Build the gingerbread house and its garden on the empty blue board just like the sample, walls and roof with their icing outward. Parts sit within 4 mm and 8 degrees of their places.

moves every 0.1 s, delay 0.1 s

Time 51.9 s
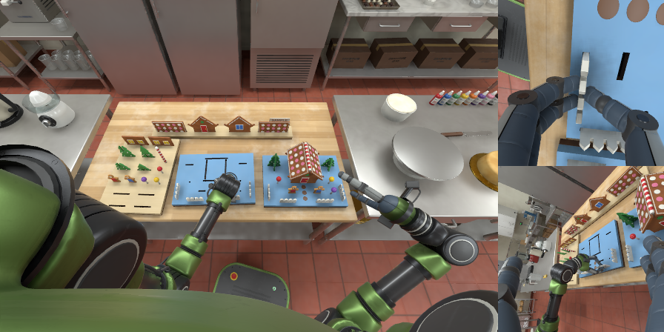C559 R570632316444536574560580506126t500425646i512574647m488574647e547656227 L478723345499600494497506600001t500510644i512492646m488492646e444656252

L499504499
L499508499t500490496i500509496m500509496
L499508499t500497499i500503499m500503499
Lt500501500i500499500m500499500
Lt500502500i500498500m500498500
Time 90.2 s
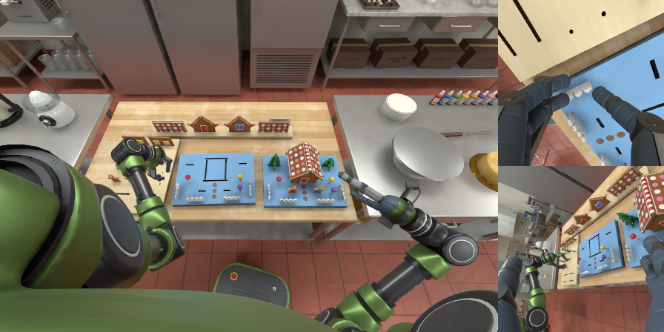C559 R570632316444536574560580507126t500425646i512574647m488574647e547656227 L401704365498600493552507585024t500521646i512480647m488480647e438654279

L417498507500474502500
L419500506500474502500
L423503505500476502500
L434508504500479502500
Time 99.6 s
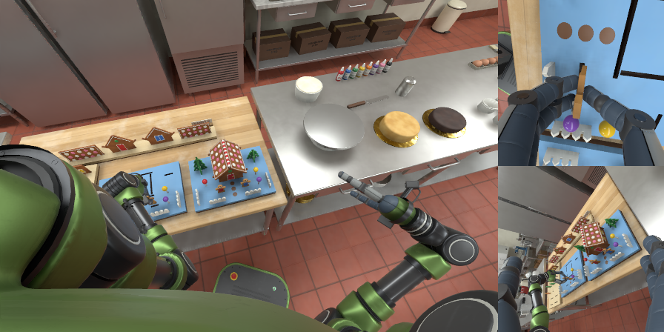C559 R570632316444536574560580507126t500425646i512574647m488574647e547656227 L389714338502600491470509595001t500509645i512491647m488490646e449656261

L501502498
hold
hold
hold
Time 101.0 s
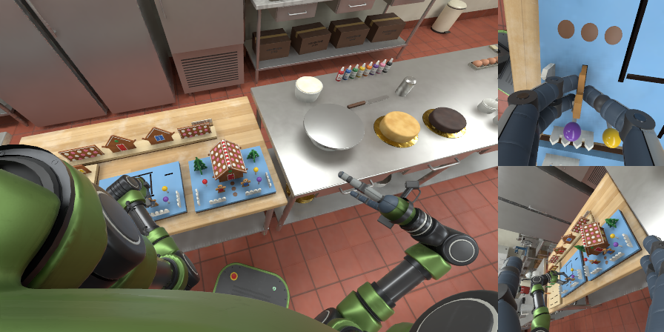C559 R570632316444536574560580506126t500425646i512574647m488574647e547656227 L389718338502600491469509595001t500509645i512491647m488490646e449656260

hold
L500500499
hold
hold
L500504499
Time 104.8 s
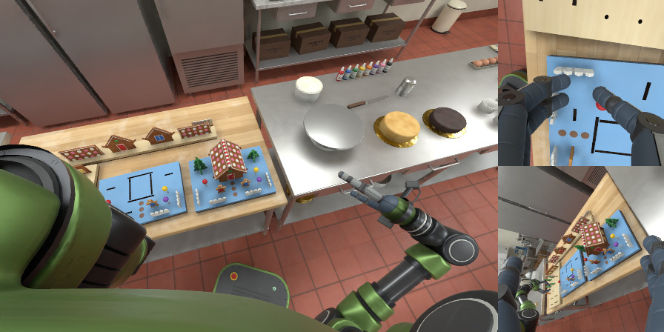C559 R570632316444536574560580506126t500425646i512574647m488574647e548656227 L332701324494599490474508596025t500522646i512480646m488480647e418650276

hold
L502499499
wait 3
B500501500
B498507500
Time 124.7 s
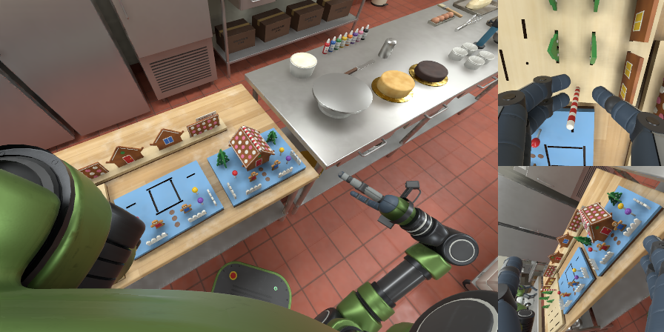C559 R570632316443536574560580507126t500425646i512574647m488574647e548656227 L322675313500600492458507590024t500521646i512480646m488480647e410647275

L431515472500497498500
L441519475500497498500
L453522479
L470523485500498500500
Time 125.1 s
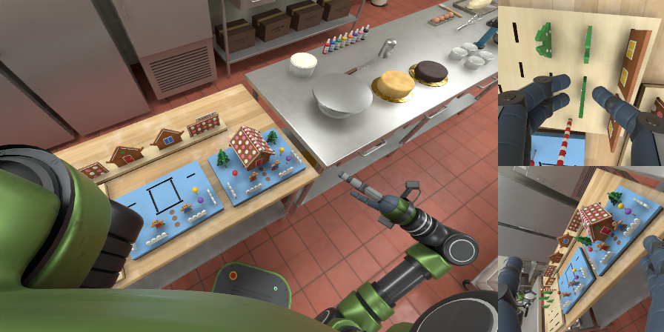C559 R570632316444536574560580507126t500425646i512574647m488574647e548656227 L300681305504600493455508589024t500521646i512480646m488480647e391636275

L484521491
L494514495
L498507498
hold
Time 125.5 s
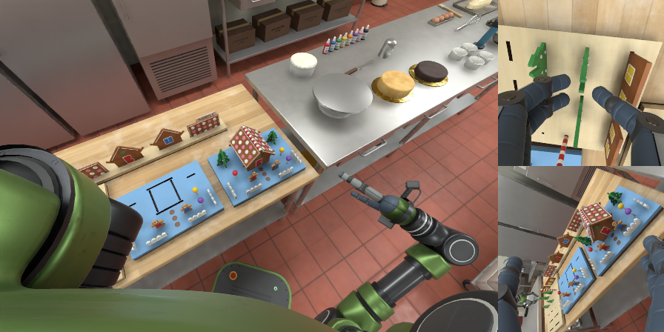C559 R570632316444536574560580507126t500425646i512574647m488574647e548656227 L294687302505600493453509588024t500521646i512480646m488480647e385630274

hold
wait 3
L502499499
hold
L502499499
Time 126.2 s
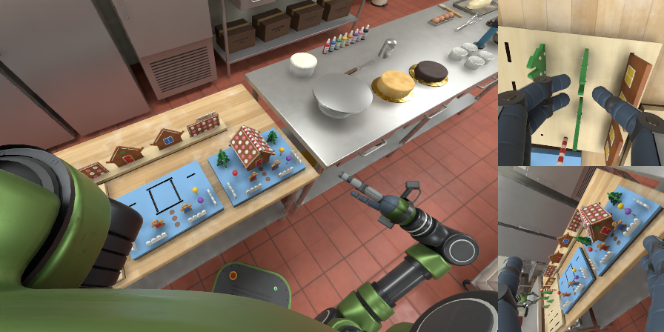C559 R570632316444536574560580507126t500425646i512574647m488574647e548656227 L294687302504600493453508588024t500521646i512480646m488480647e385630274

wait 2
L502509500
L502519500
L502529500
L501533500
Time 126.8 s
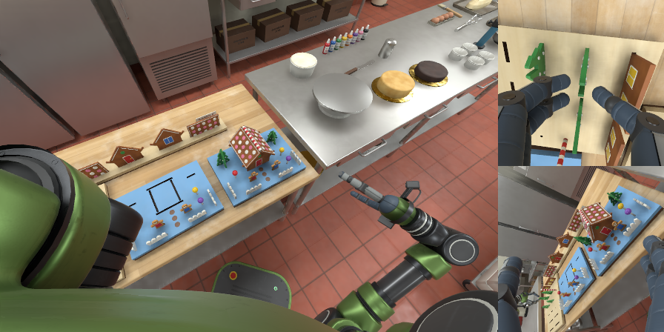C559 R570632316444536574560580507126t500425646i512574647m488574647e548656227 L294690302504600493453508588024t500521646i512480646m488480647e385631274

L501532500501500501500
L501528499
L501518499
hold
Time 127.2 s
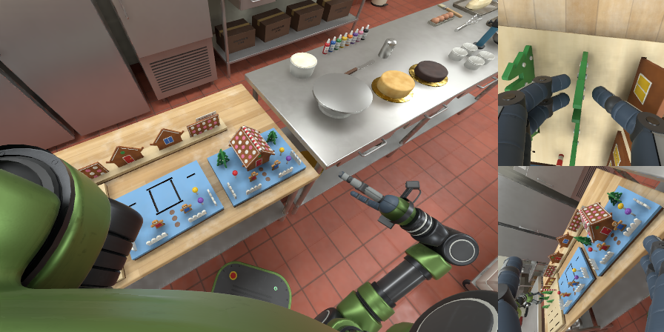C559 R570632316444536574560580507126t500425646i512574647m488574647e548656227 L295701302504600493453508588024t500521646i512480646m488480647e385630274

hold
Lt500495500i500504500m500505500
Lt500494500i500505500m500506500
Lt500494499
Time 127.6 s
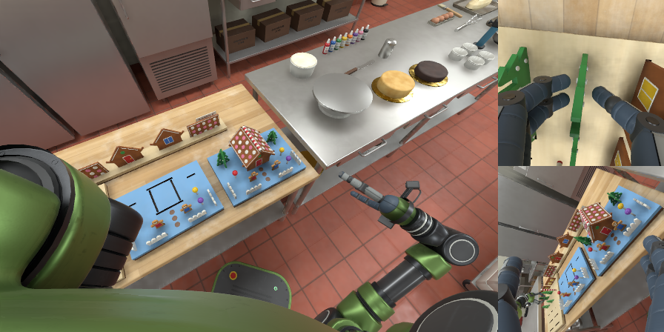C559 R570632316444536574560580507126t500425646i512574647m488574647e548656227 L295703302504600493453507588022t500520646i512481646m488481647e384630274

Lt500494499i500505500m500506499
Lt500494500i500505500m500506500
Li500505500m500505500
Lt500495500i500505500m500505500
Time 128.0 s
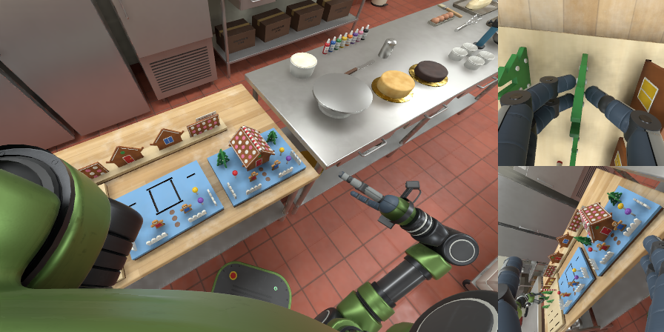C559 R570632316444536574560580507126t500425646i512574647m488574647e548656227 L295703302504600493453507588008t500512645i512487647m488488647e384630274

Lt500500499i500505500m500500499
Lt500497498i500502499m500503498
Lt500490496i500506497m500508497
Lt500484493i500509495m500512495
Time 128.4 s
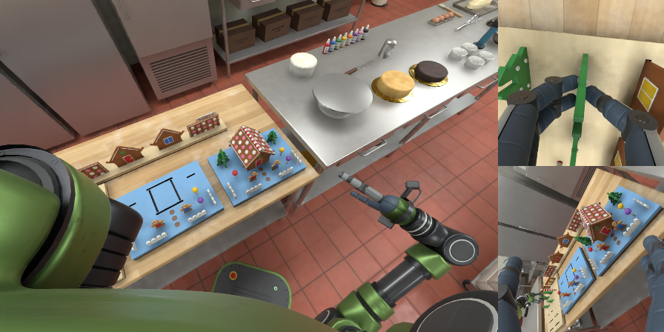C559 R570632316444536574560580507126t500425646i512574647m488574647e548656227 L295703302504600493453507588004t500511645i512490647m488490647e384630274

Lt500483492i500511495m500513495
L501498499t500485493
L501493499
L501488499
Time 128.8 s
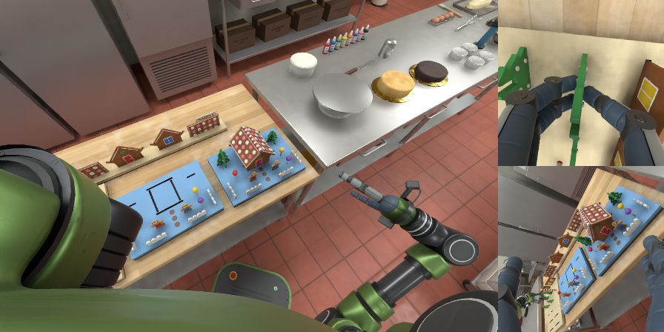C559 R570632316444536574560580506126t500425646i512574647m488574647e548656227 L295703302504600493453507588001t500509645i512490646m488491646e384630274

L501482499
L501481499
L501485499
L501491499
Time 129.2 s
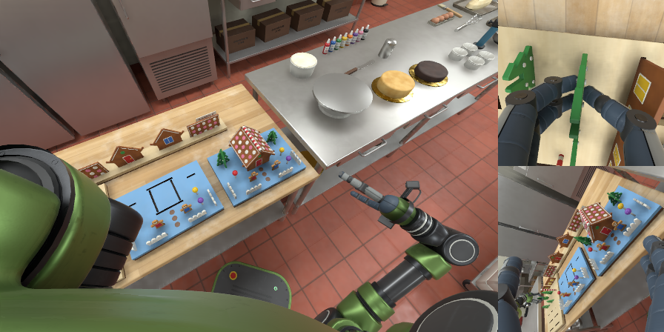C559 R570632316444536574560580506126t500425646i512574647m488574647e548656227 L295699302503600493453507588001t500509645i512490646m488491647e385631274

hold
hold
hold
L506489500499500499500
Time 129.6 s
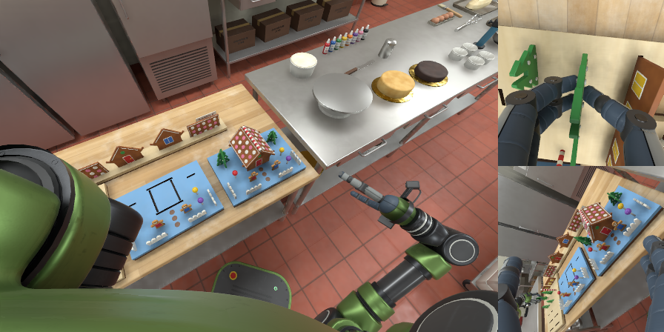C559 R570632316444536574560580507126t500425646i512574647m488574647e548656227 L295697302503600493453507588001t500509645i512490646m488491647e385631274

L513478500
L527469502498500498500
L540465504497499498500
L552465510496497498500
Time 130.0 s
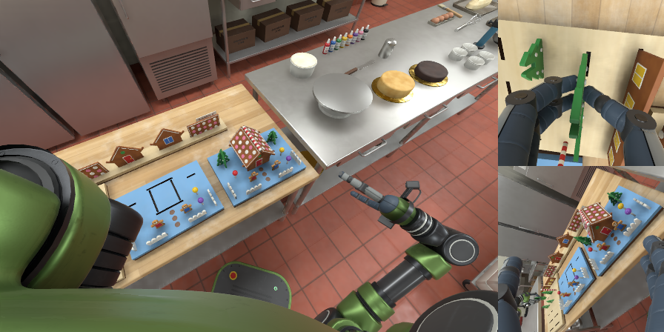C559 R570632316444536574560580506126t500425646i512574647m488574647e548656227 L298691302504600492453509588001t500509645i512490646m488491647e389634274

L559466516497496498500
L562469526498495498500
L561473534500494499500
L559478542501495500500
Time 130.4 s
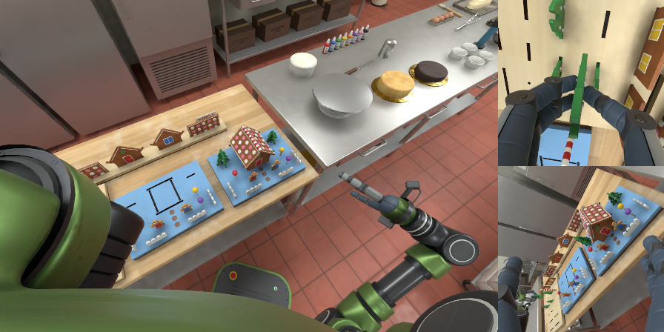C559 R570632316444536574560580506126t500425646i512574647m488574647e548656227 L315680307506599489450512586001t500509645i512490646m488491647e401643275

L557484547503496501500
L558491546503499502500
L559499541503501502500
L563510532502503501500
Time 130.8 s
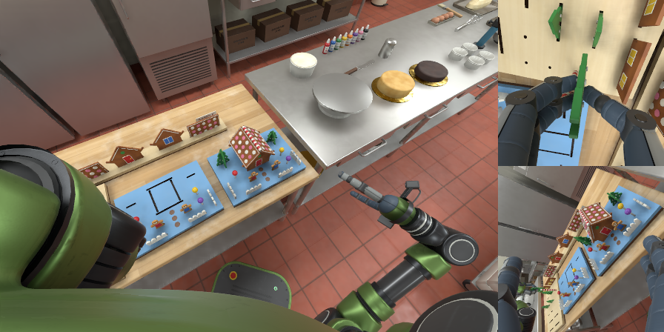C559 R570632316444536574560580506126t500425646i512574647m488574647e548656227 L334675322505599491446510584001t500509645i512490646m488491647e414648278

L566521522502503500500i500512494m500513494
L567531513
L564536505
L555538501500501499500
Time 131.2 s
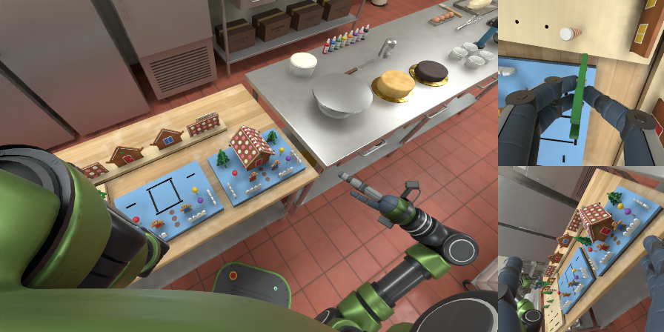C559 R570632316444536574560580506126t500425646i512574647m488574647e548656227 L355680331504600493449508585001t500509645i512491646m488491646e429654275

L543537499
L529533498
L516527498
L507517498
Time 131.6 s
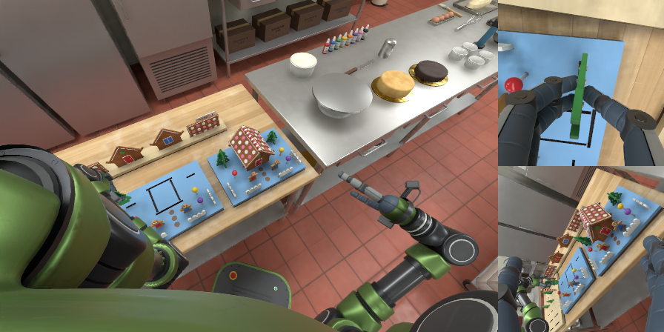C559 R570632316444536574560580506126t500425646i512574647m488574647e547656227 L371693332504600493449508586001t500509645i512491646m488491646e441656267

L503508499
hold
hold
hold
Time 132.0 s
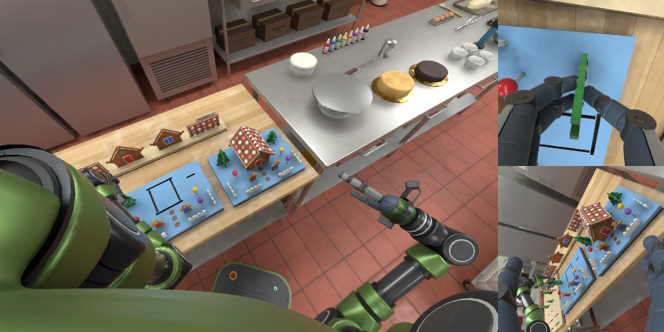C559 R570632316444536574560580506126t500425646i512574647m488574647e547656227 L373697331505600493449509586001t500509645i512491646m488491646e444656266

hold
hold
L499499499
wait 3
L500501498501500499500
L499502498
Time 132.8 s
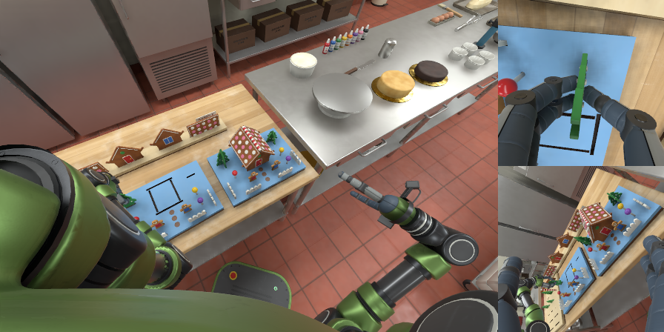C559 R570632316444536574560580506126t500425646i512574647m488574647e547656227 L372697331505600493449509586001t500509645i512491646m488491646e444656266

L499503498
L500504499
L500504499
L501504499
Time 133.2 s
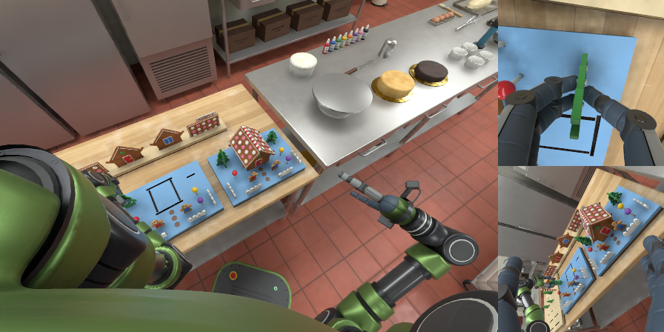C559 R570632316444536574560580506126t500425646i512574647m488574647e547656227 L372698331506600494449508586001t500509645i512491646m488491646e443656266

L500503499
hold
L500500499
hold
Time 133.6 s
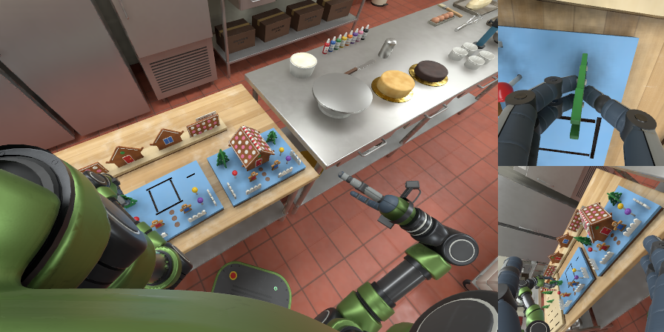C559 R570632316444536574560580506126t500425646i512574647m488574647e547656227 L372700331506600494449508586001t500509645i512491646m488491646e444656265

hold
L501504499
L501508499
L500508499
Lt500490496i500509497m500510496
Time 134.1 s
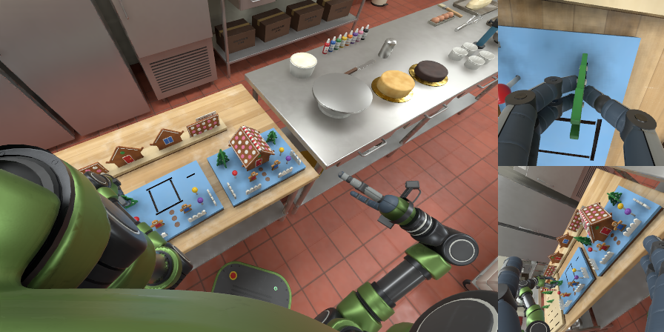C559 R570632316444536574560580506126t500425646i512574647m488574647e547656227 L372701331506600494449508586001t500509645i512491646m488491646e444656265

L500501499t500496499i500503499m500504499
Lt500501500i500499500m500499500
Lt500502500i500498500m500498500
Lt500503499i500497499m500497499
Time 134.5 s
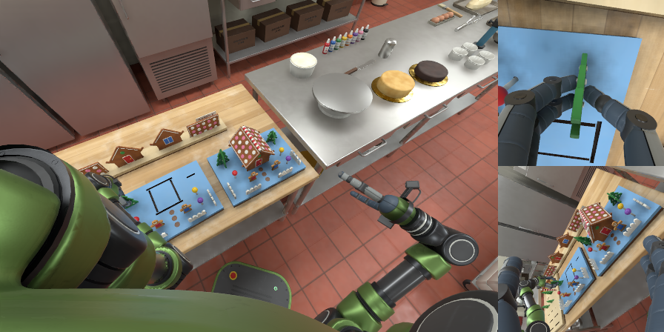C559 R570632316444536574560580506126t500425646i512574647m488574647e547656227 L372702331506600494449508586004t500511645i512489646m488490647e444656265

hold
Lm500498500
Lt500502500i500500501
Lt500502501i500500501
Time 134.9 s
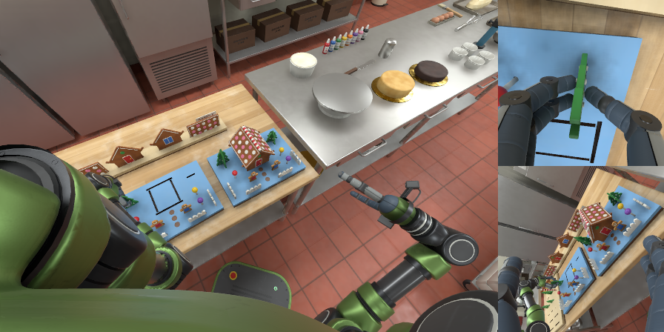C559 R570632316444536574560580506126t500425646i512574647m488574647e547656227 L372702331506600494449508586009t500513645i512487645m488487646e444656265

Li500500501m500499500
hold
Li500499500
hold
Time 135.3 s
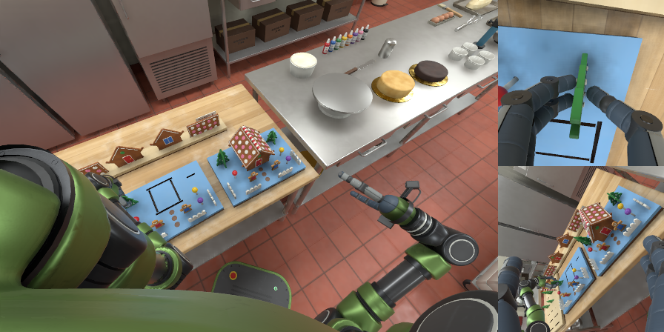C559 R570632316444536574560580506126t500425646i512574647m488574647e547656227 L372702331506600494449508586011t500515645i512487647m488486646e444656265

hold
hold
hold
hold
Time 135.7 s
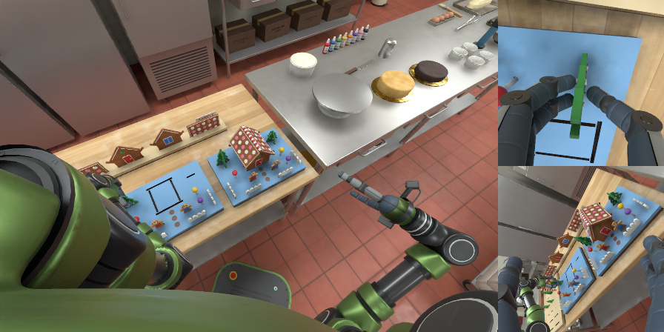C559 R570632316444536574560580506126t500425646i512574647m488574647e547656227 L372702331506600494449508586012t500515645i512486646m488486646e444656265

Lt500506500i500494500m500494500
hold
hold
hold
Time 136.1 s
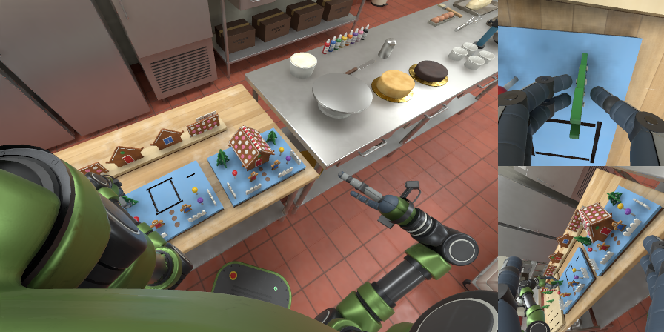C559 R570632316444536574560580506126t500425646i512574647m488574647e547656227 L372702331506600494449508586021t500520646i512481646m488482646e444656265

L500494499
L500485499
L499475498
L496468496
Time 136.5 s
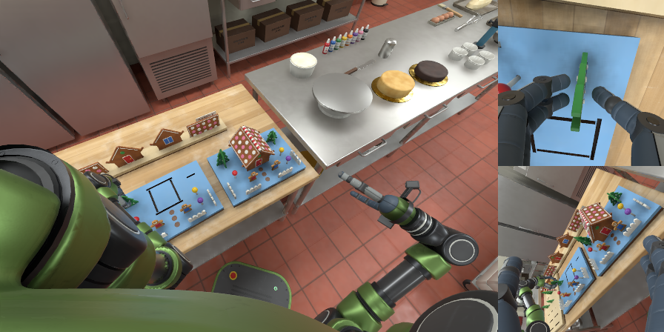C559 R570632316444536574560580506126t500425646i512574647m488574647e547656227 L372699331506600494449508586024t500521646i512480646m488480646e444656265

L493464493501500500500
L490463492
L488466491500499500500
L486471490499497500500
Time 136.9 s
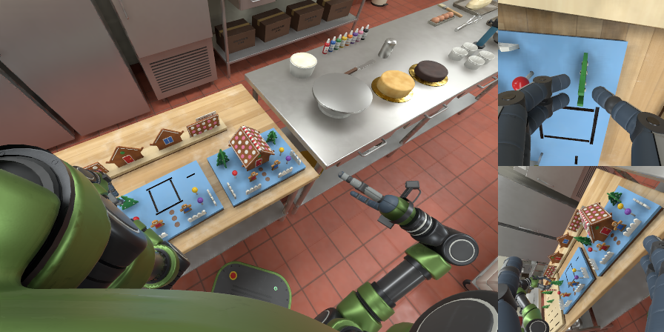C559 R570632316444536574560580506126t500425646i512574647m488574647e547656227 L370688330505600495449507586024t500521646i512480646m488480646e442656267

L485483487498495499500
L485496485497493499500
L488504487497494499500
L493505491498496499500
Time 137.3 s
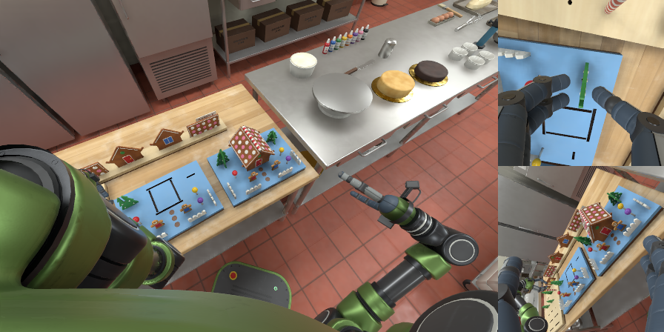C559 R570632316444536574560580506126t500425646i512574647m488574647e547656227 L365683326507600493445510583024t500521646i512480646m488480646e438656269

hold
hold
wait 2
R500494499e500495500 L500494499e500495500
R500486499e500487500 L500486499e500487500
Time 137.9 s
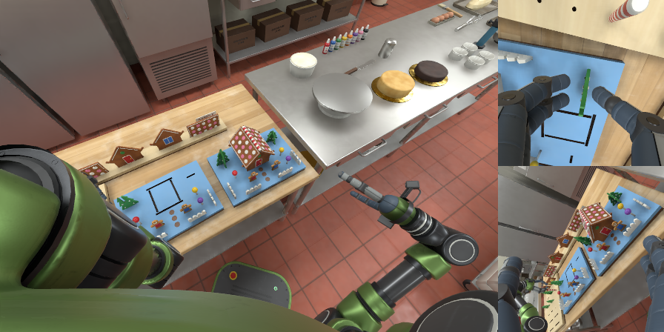C559 R570632316444536574560580506126t500425646i512574647m488574647e547656227 L364684324508599492443511581024t500521646i512480646m488480646e437655269

R500477499e501479500 L500477499e500479500
R501472498e501475501 L501471499e500474500
R501471498e500473500 L501471499e500473500
R501475498e499473499 L500475499e501473499
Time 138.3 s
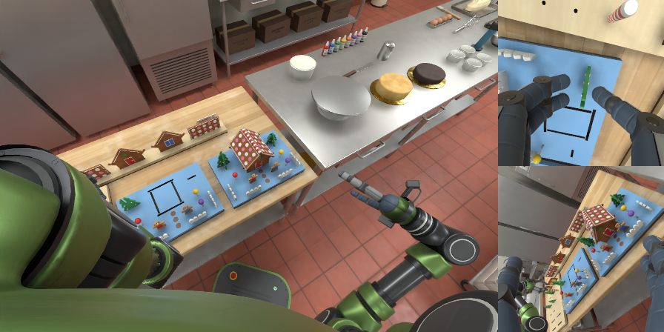C559 R570631316444536574560580507126t500425646i512574647m488574647e548656227 L364684324507599492443511581024t500521646i512480646m488480646e437655269

R500484499e499480499 L500484499e501481499
hold
hold
hold
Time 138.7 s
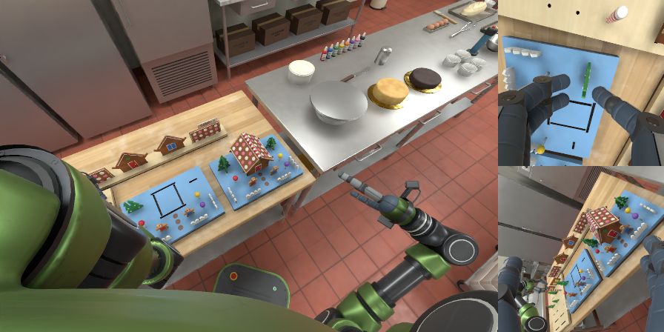C559 R570632316444536574560580506126t500425646i512574647m488574647e547656227 L364685325507599492443511581024t500521646i512480646m488480646e437655269

hold
B496503497
B488509492
B479517486
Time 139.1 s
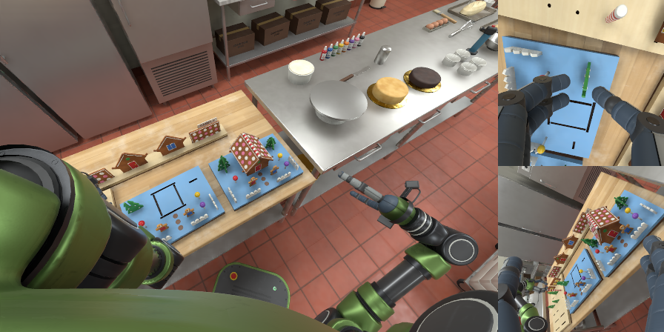C559 R569632316443536574560580506126t500425646i512574647m488574647e547656227 L363684324507599491443511581024t500521646i512480646m488480646e437655269

B470525480
B463532475
B457536471
B453539468
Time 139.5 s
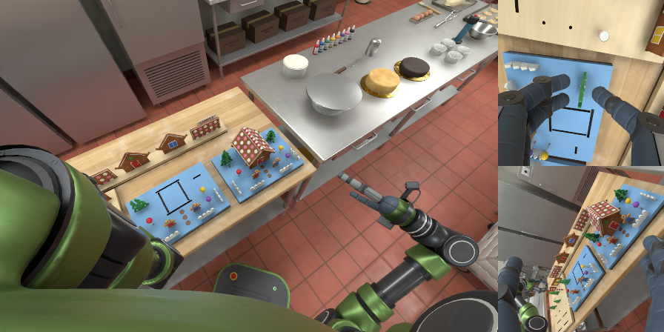C559 R569632315443536574560580507126t500425646i512574647m488574647e548656229 L363684324507599492443511581024t500521646i512480646m488480646e438655270

B452541466
B452541467
B454539468
R501500500 B458536471
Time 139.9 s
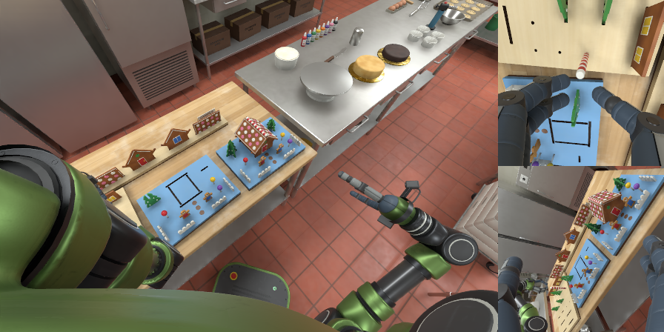C559 R570632316444536574560580507126t500425646i512574647m488574647e550656230 L364684325507599492443511581024t500521646i512480646m488480646e440656271

B464531474
B470525479
B478518485
B487510492
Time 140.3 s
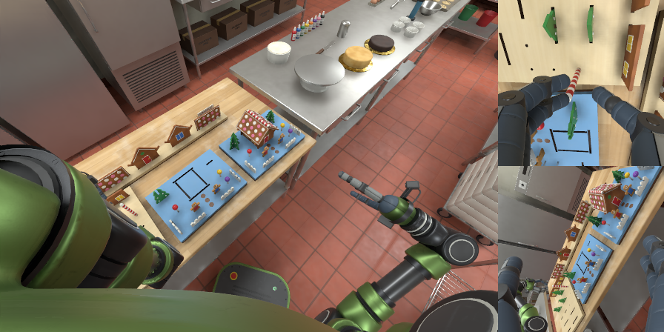C559 R570631316444536574560580507126t500425646i512574647m488574647e550656230 L365685325508599492443511581024t500521646i512480646m488480646e440656271

hold
hold
hold
hold
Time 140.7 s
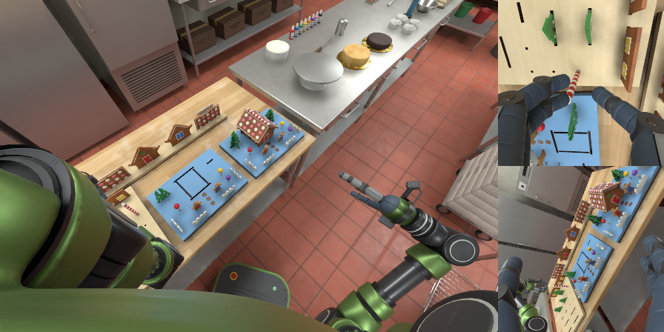C559 R570632316444536574560580506126t500425646i512574647m488574647e548656227 L364684324507599492443511581024t500521646i512480646m488480646e437656269

L498500498
hold
hold
hold
